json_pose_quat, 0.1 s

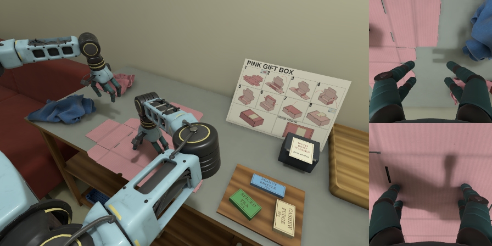R 506 -33 15, 1 0 -100, -2 100 0, 112, tips 18 -66 131, 19 66 131, -19 66 131, -19 -67 131. L 587 238 138, 18 0 -98, -1 100 0, 59, tips 19 38 131, 19 -38 131, -19 -38 131, -19 37 131. Base. Camera 63 -389 614, 70 34 -63, 48 -88 5
{"right": {"position": [0.506, -0.033, 0.015], "rotation": [0.003, -0.009, 1.000, 0.002], "gripper": 0.112, "thumb": [0.018, -0.066, 0.131], "index": [0.019, 0.066, 0.131], "middle": [-0.019, 0.066, 0.131], "ring": [-0.019, -0.067, 0.131]}, "left": {"position": [0.587, 0.238, 0.138], "rotation": [0.088, -0.004, 0.996, -0.002], "gripper": 0.059, "thumb": [0.019, 0.038, 0.131], "index": [0.019, -0.038, 0.131], "middle": [-0.019, -0.038, 0.131], "ring": [-0.019, 0.037, 0.131]}, "base": [0.000, 0.000, 0.000]}

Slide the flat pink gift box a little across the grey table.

{"right": {"position": [0.498, -0.029, 0.011], "rotation": [-0.001, -0.012, 1.000, 0.002], "thumb": [0.019, -0.064, 0.132], "index": [0.019, 0.065, 0.132], "middle": [-0.019, 0.065, 0.131], "ring": [-0.019, -0.065, 0.131]}, "left": {"rotation": [0.087, -0.004, 0.996, -0.002], "gripper": 0.060, "ring": [-0.019, 0.038, 0.131]}}
